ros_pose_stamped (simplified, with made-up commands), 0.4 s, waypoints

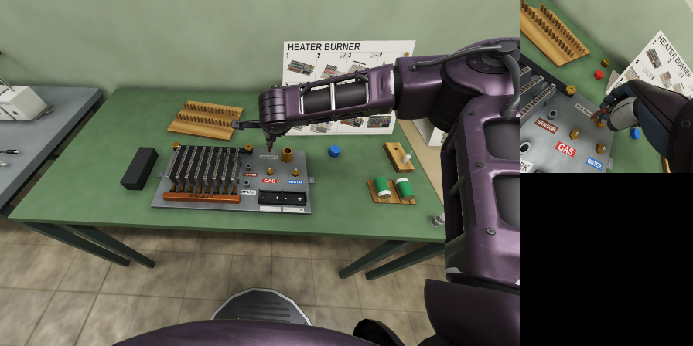R 529 -1 133, 0 0 -100, 100 -6 0, 6, tips 15 35 103, 19 54 104, 3 52 103, -9 34 56, -18 33 50. Base. Camera 125 3 535, 59 4 -81, 6 -100 0
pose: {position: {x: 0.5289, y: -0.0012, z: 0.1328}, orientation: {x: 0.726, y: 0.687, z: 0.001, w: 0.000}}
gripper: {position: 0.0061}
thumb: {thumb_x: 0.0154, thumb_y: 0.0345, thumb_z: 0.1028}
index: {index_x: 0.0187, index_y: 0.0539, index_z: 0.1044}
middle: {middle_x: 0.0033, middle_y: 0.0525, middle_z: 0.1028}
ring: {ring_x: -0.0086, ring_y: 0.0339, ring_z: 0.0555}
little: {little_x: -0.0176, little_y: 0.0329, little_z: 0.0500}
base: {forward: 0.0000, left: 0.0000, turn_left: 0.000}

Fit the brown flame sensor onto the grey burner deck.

pose: {position: {x: 0.5130, y: 0.0623, z: 0.1145}, orientation: {x: 0.722, y: 0.692, z: 0.001, w: 0.000}}
gripper: {position: 0.0000}
thumb: {thumb_x: 0.0151, thumb_y: 0.0490, thumb_z: 0.0969}
index: {index_x: 0.0178, index_y: 0.0462, index_z: 0.1021}
middle: {middle_x: 0.0032, middle_y: 0.0461, middle_z: 0.0998}
ring: {ring_x: -0.0087, ring_y: 0.0344, ring_z: 0.0552}
little: {little_x: -0.0173, little_y: 0.0329, little_z: 0.0499}
base: {forward: -0.0001, left: 0.0001, turn_left: 0.000}
